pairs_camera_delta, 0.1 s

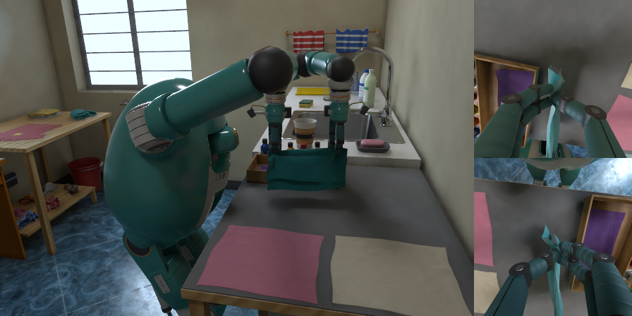R 115 -23 1125, 3 94 35, 9 -35 93, 0, tips 0 4 143, 12 17 144, -12 12 146. L 299 -27 1111, 5 94 35, -9 35 -93, 0, tips 0 6 143, 12 -8 145, -12 -6 145. Base. Camera 524, -4 -94 -35

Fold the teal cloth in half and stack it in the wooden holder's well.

R: position x=-10 y=-4 z=+14 rotation rx=+0.1 ry=+2.8 rz=+1.0 thumb thumb_x=+0 thumb_y=+14 thumb_z=-9 index index_x=+0 index_y=-6 index_z=-2 middle middle_x=+0 middle_y=-18 middle_z=-7 | L: position x=-10 y=+0 z=+4 rotation rx=+0.1 ry=+2.8 rz=+1.0 thumb thumb_x=+0 thumb_y=-15 thumb_z=-8 index index_x=+0 index_y=+13 index_z=-5 middle middle_x=+0 middle_y=+11 middle_z=-5 | base forward=+0 left=+0 turn_left=+0.0
